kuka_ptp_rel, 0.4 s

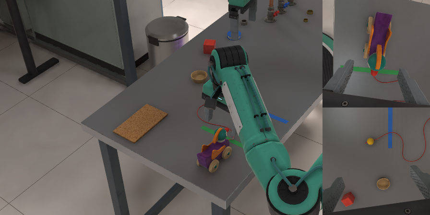R joints 98 9 -86 77 -83 97 -111, 616 48 1044, 0 0 -100, 0 100 0, 110. L joints 53 59 -47 114 73 -102 -53, 540 342 923, 10 -1 -99, 98 -14 10, 74. Torso joints 591. Camera 77 1238 1812, 46 -63 -63, -84 -53 -8

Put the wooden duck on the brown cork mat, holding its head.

R: PTP_REL {A1 0.01, A2 0.03, A3 0.01, A4 0.08, A5 0.00, A6 0.00, A7 0.05}
L: PTP_REL {A1 -3.25, A2 -0.74, A3 -1.77, A4 -1.30, A5 -3.40, A6 3.83, A7 -0.29}
L: GRIP(59.8)
